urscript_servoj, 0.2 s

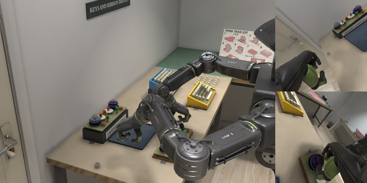R joints 91 19 -111 79 110 -105 -158, 432 -154 889, -1 0 -100, -82 -58 1, 21, tips 17 22 106, 17 72 107, 6 44 74, -10 40 66, -21 39 59. L joints 85 60 -81 112 60 -73 56, 517 256 1000, 0 -1 -100, -100 -2 0, 11, tips 17 -28 106, 18 -66 108, 6 -43 74, -10 -40 66, -21 -39 59. Torso joints 423. Base. Camera 66 1184 1687, 37 -83 -41, -91 -41 0
servoj([1.5923, 0.3384, -1.9305, 1.3749, 1.9141, -1.8329, -2.7548]) # right
rq_move(198) # right
set_thumb([0.017, 0.022, 0.106]) # right
set_index([0.017, 0.072, 0.107]) # right
set_middle([0.006, 0.044, 0.074]) # right
set_ring([-0.010, 0.040, 0.066]) # right
set_little([-0.021, 0.039, 0.059]) # right
servoj([1.4812, 1.0540, -1.4059, 1.9598, 1.0429, -1.2785, 0.9745]) # left
rq_move(225) # left
set_thumb([0.017, -0.028, 0.106]) # left
set_index([0.018, -0.066, 0.108]) # left
set_middle([0.006, -0.043, 0.074]) # left
set_ring([-0.010, -0.040, 0.066]) # left
set_little([-0.021, -0.039, 0.059]) # left
set_torso([0.423])
set_base([0.000, 0.000, 0.0000])

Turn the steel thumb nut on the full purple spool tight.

servoj([1.5903, 0.3375, -1.9281, 1.3678, 1.9216, -1.8332, -2.7430]) # right
rq_move(209) # right
set_thumb([0.017, 0.027, 0.106]) # right
set_index([0.017, 0.068, 0.107]) # right
set_ring([-0.010, 0.040, 0.065]) # right
set_little([-0.022, 0.039, 0.060]) # right
rq_move(224) # left
set_thumb([0.017, -0.027, 0.107]) # left
set_middle([0.006, -0.044, 0.074]) # left
set_base([0.000, 0.000, 0.0001])
